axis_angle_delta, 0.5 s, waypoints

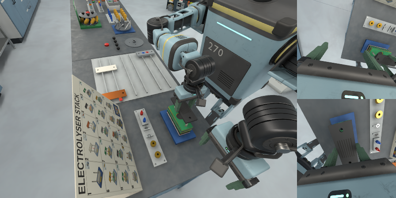R 383 104 147, 0 1 -100, 99 -15 0, 55. L 474 336 226, 0 0 -100, -13 -99 0, 110. Base. Camera 713 333 619, -35 -54 -76, -88 48 6

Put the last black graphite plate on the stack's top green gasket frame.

right position: 0.0 0.0 -0.5; rotation: -0.90 0.36 0.26 0.1; gripper: 5.1
left position: 0.0 0.0 0.0
base: 0.0 0.0 0.0
